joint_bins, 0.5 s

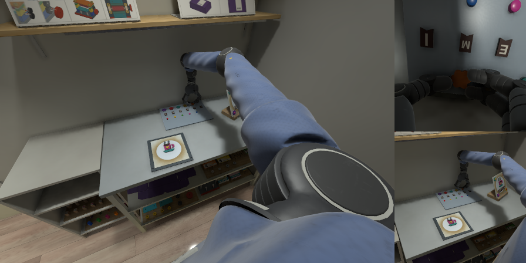R joints 92 42 -119 39 -71 22 18, 931 -716 819, 3 -1 -100, 29 96 0, 22, tips 0 -25 159, 15 20 161, -15 19 161. Torso joints 674. Camera 120 -63 1494, 54 -48 -69, -66 -75 0

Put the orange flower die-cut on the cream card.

128 128 127 128 129 129 125 11 128 128 128 128 127 128 128 129 128 128
